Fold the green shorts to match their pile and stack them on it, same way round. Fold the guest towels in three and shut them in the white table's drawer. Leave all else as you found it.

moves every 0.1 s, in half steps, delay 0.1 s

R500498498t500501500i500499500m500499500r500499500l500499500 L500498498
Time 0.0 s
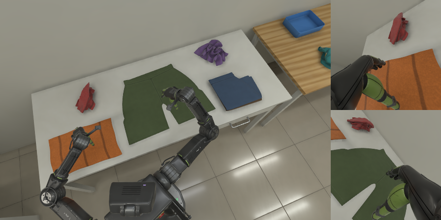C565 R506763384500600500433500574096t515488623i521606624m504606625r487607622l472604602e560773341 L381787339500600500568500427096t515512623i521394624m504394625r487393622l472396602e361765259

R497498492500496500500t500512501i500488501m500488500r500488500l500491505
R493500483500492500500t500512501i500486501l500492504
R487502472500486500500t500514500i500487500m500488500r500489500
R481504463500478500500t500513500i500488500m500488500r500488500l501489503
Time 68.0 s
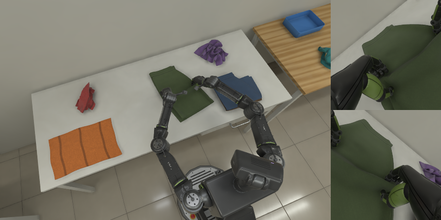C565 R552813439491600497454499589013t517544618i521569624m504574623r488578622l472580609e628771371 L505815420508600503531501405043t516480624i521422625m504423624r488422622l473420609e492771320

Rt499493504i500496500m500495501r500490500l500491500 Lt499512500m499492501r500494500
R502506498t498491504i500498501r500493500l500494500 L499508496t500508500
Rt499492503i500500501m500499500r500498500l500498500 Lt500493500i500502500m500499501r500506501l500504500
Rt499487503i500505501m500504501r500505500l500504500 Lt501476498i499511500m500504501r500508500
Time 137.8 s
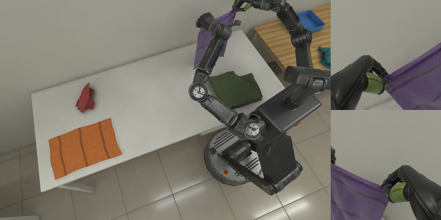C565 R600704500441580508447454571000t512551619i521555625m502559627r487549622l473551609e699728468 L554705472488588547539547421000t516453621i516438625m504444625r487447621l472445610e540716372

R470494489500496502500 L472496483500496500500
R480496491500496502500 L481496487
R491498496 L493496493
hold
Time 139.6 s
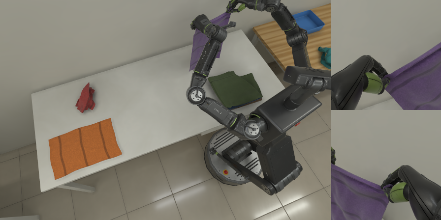C565 R593704498440580506445453569000t512551619i521555625m502559627r487549622l473551609e693728468 L547705468487588547541547422000t516453621i516438625m504444625r487447621l472445610e537717369

B499515495
B499527492
B499538489
B499547486
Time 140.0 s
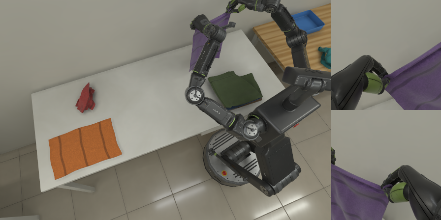C565 R592704496440579506446453570000t512551619i521555625m502559627r487549622l473551609e690728464 L546705467487588546540547421000t516453621i516438625m504444625r487447621l472445610e533717367

B498555484
B498560482
B499562481
B499562481
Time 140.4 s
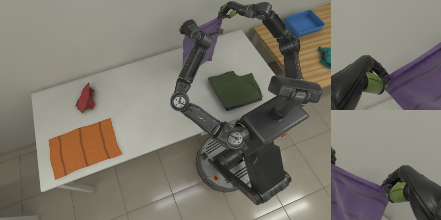C565 R578704485440580509449453572000t512551619i521555625m502559627r487549622l473551609e676727450 L531705459490588547537547420000t516453621i516438625m504444625r487447621l472445610e515717360

B499560482
B499556483
B499549485
B498541488
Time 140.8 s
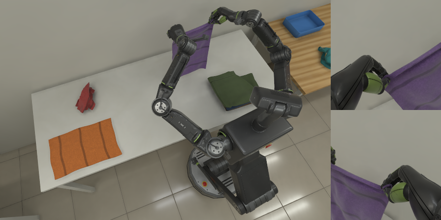C565 R564704475441580513453453575000t512551619i521555625m502559627r487549622l473551609e660728434 L515705451493588548532547418000t516453621i516438625m504444625r487447621l472445610e494717354

L508496501 B499531491
B499520494
B499509497
B496508498
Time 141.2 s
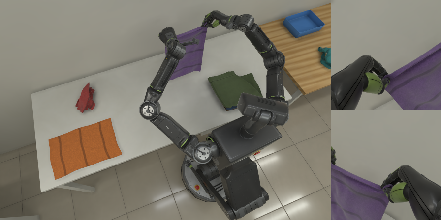C565 R555703470442580515455453576000t512551619i521555625m502559627r487549622l473551609e651728426 L506705447494587548530547417000t516453621i516438625m504444625r487447621l472445610e483717350

B490517496
B482530492
B475541489
B471549488
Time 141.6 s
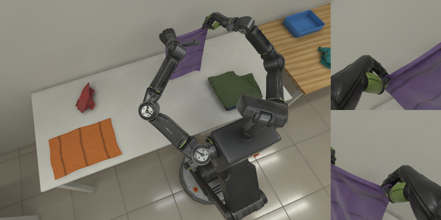C565 R555704466441579515457454577000t512551619i521555625m502559627r487549622l473551609e648728419 L506705444494588547528547416000t516453621i516438625m504444625r487447621l472445610e478717345

B470551488
B471550487
B474544488
Lm501510495 B479536490
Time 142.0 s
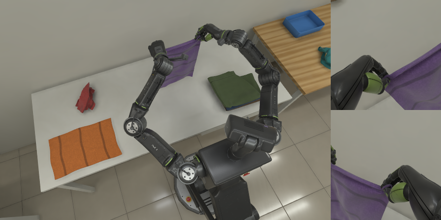C565 R543703444442580518459453578000t512551619i521555625m502559627r487549622l473551609e637728397 L493704424497587548526548416000t516453621i516438625m504444624r487447621l472445610e465717329

B485524494
B493512497
hold
hold
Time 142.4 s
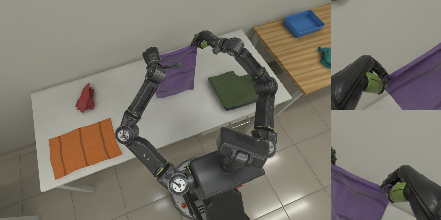C565 R538703435443580519461453579000t512551619i521555625m502559627r487549622l473551609e631728385 L487705416498587548524548415000t516453621i516438625m504444624r487447621l472445610e458717322

hold
hold
hold
hold
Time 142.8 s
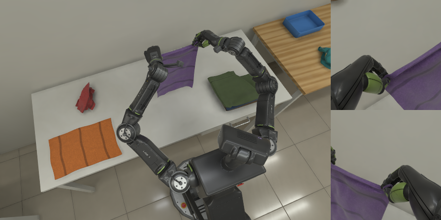C565 R540704437442580518461454580000t512551619i521555625m502559627r487549622l473551609e631728385 L489705418497588548524547415000t516453621i516438625m504444624r487447621l472445610e458717322

hold
hold
hold
hold
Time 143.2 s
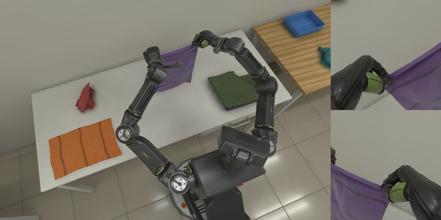C565 R539704436442580519461453579000t512551619i521555625m502559627r487549622l473551609e631728385 L488705417497588548524547415000t516453621i516438625m504444624r487447621l472445610e457717321

hold
hold
hold
R502496498
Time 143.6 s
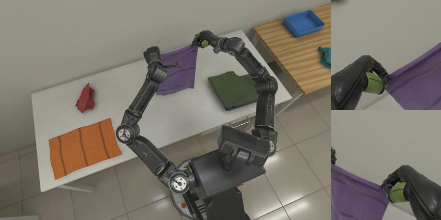C565 R540704436442580518461453579000t512551619i521555625m502559627r487549622l473551609e631728385 L489705417497588548524547415000t516453621i516438625m504444624r487447621l472445610e458717322

R502488498e498492500 L500488498e500492502
R499472496e498476500 L499472496e500476502
R499456496e498460500 L501456496e502460502
R501448496e496454501 L501448496e502454502
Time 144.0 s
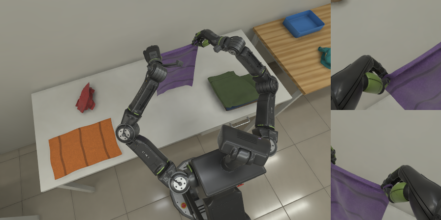C565 R540701436442580518461453579000t512551619i521555625m502559627r487549622l473551609e631725385 L488702417497588548524547415000t516453621i516438625m504444624r487447621l472445610e458715322

R502448498e496452501 L502448498e502454502
R500456498e500456500 L500456498e500458502
R500472498e502470500 L500472498e498470500
hold
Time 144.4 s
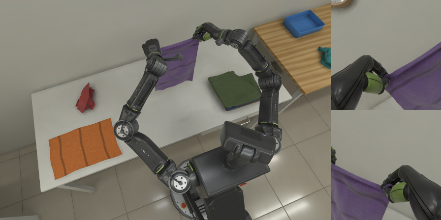C565 R539691436442580518461453579000t512551619i521555625m502559627r487549622l473551609e631715385 L489692417497588548524547415000t516453621i516438625m504444624r487447621l472445610e458705322

R502498498
hold
hold
hold
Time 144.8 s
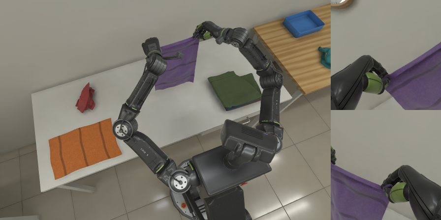C565 R540690436442580518461453579000t512551619i521555625m502559627r487549622l473551609e631714385 L488691417497588548524547415000t516453621i516438625m504444624r487447621l472445610e457703321

hold
hold
hold
hold
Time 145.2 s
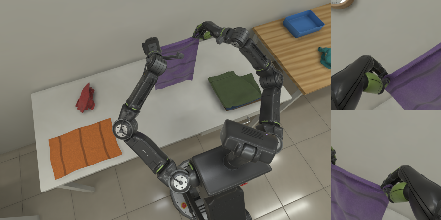C565 R540690436442580518461453579000t512551619i521555625m502559627r487549622l473551609e631714385 L489691417497588548524547415000t516453621i516438625m504444624r487447621l472445610e458703321

hold
hold
hold
hold
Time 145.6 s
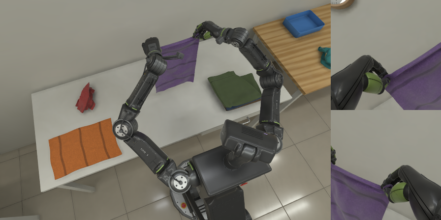C565 R540690436442580518461453579000t512551619i521555625m502559627r487549622l473551609e631714385 L489691417497588548524547415000t516453621i516438625m504444624r487447621l472445610e458703321

hold
hold
hold
hold
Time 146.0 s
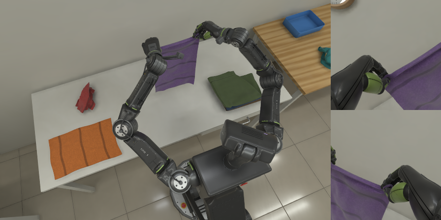C565 R540690436442580518461453579000t512551619i521555625m502559627r487549622l473551609e631714385 L489691417497588548524547415000t516453621i516438625m504444624r487447621l472445610e458703321

hold
hold
hold
hold
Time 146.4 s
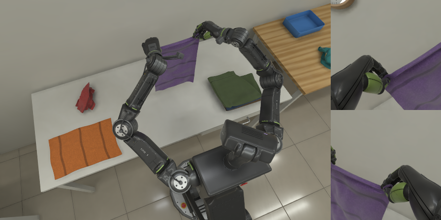C565 R540690436442580518461453579000t512551619i521555625m502559627r487549622l473551609e631714385 L489691417497588548524547415000t516453621i516438625m504444624r487447621l472445610e458703321

hold
hold
hold
hold
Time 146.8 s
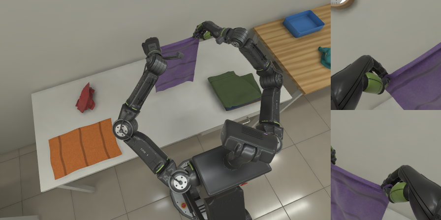C565 R540690436442580518461453579000t512551619i521555625m502559627r487549622l473551609e631714385 L489691417497588548524547415000t516453621i516438625m504444624r487447621l472445610e458703321

hold
hold
hold
hold
